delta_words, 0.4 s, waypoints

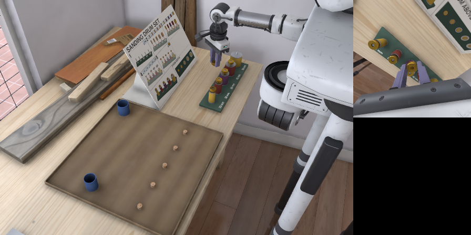R 174 815 1173, 0 100 0, -49 0 87, 26. Base. Camera 952, 1 70 71, 100 -1 0

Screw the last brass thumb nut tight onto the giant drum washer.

R right 66 down 1 away 82 ccw 44 close 26 B500500500
